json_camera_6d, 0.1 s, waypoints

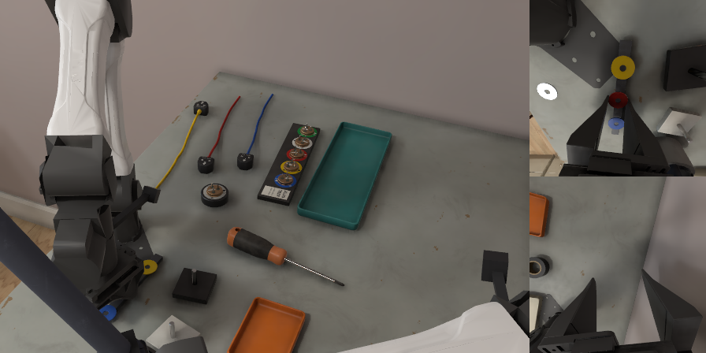R 212 215 573, 13 53 84, 99 -15 -5, 75. L -208 164 863, -6 79 62, 83 38 -40, 29. Camera 1471, 3 -78 -63
{"right": {"position": [0.212, 0.215, 0.573], "rotation": [-0.096, -0.837, 0.539, 0.987, -0.148, -0.054], "gripper": 0.075}, "left": {"position": [-0.208, 0.164, 0.863], "rotation": [0.551, -0.489, 0.676, 0.833, 0.378, -0.405], "gripper": 0.029}}

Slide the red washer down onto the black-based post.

{"right": {"position": [0.212, 0.215, 0.573], "rotation": [-0.096, -0.837, 0.539, 0.987, -0.148, -0.054], "gripper": 0.075}, "left": {"position": [-0.207, 0.161, 0.863], "rotation": [0.546, -0.492, 0.678, 0.836, 0.375, -0.401], "gripper": 0.019}}
